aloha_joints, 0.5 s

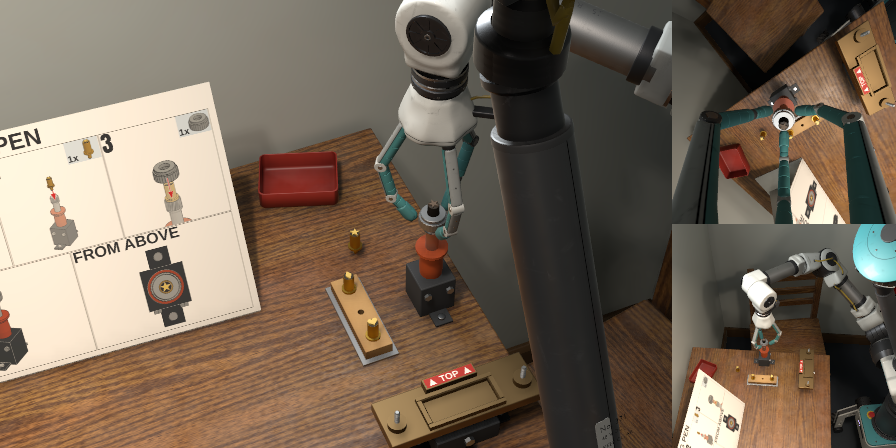R joints 160 35 -118 74 -55 101 107, 645 -177 159, 0 0 -100, -29 96 0, 38, tips 0 -25 200, 22 12 200, -22 13 200. Torso joints 91. Base. Camera -86 353 1134, 59 -32 -74, -51 -86 -4
[2.791, 0.605, -2.067, 1.299, -0.956, 1.771, 1.861, 0.21, 0.000, -0.025, 0.200, 0.022, 0.012, 0.200, -0.022, 0.013, 0.200, 0.091, 0.000, 0.000, 0.000]

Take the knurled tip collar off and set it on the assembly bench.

[2.814, 0.598, -2.103, 1.300, -0.933, 1.755, 2.626, 0.22, 0.000, -0.025, 0.199, 0.021, 0.012, 0.199, -0.022, 0.013, 0.200, 0.091, 0.000, 0.000, 0.000]
